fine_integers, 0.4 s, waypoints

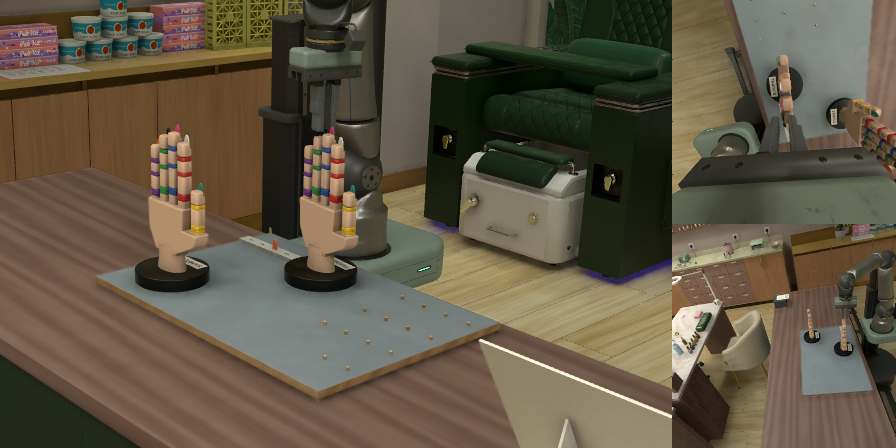R 297 -331 279, 0 -1 -100, -14 -99 1, 13. Base. Camera 1578 -1544 670, -68 67 -30, 69 72 3
29694,-33080,27863,31242,-2153,54,1258,0,0,0

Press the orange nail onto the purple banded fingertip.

29694,-33081,28563,31246,-2158,61,1258,-2,-2,0
